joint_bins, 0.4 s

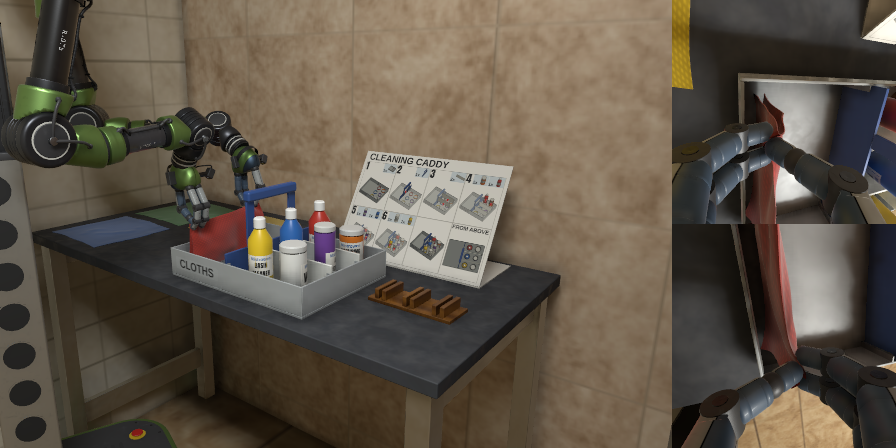R joints -19 -24 120 29 -95 92, 286 -124 122, 7 -18 -98, 33 -93 19, 0, tips 0 6 140, 12 18 145, -12 17 145. L joints -23 0 93 49 -57 118, 482 -57 138, 11 -30 -95, 32 -89 32, 0, tips 0 -6 140, 12 -17 145, -12 -17 145. Torso joints 816. Base. Camera -113 -1447 489, 50 82 -26, 85 -52 0

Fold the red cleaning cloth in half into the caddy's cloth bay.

145 129 121 123 125 110 0 128 128 128 128 128 128 128 128 128 119 138 108 131 142 126 0 128 128 128 128 129 128 128 128 128 128 128 128 128
